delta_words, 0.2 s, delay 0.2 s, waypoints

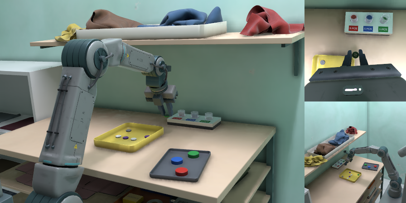R 33 367 1310, 20 87 45, 91 0 -41, 22. Base. Camera 451, -2 24 97, 100 6 0

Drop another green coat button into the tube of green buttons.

R right 89 down 2 away 37 cw 3 close 2 B500500500
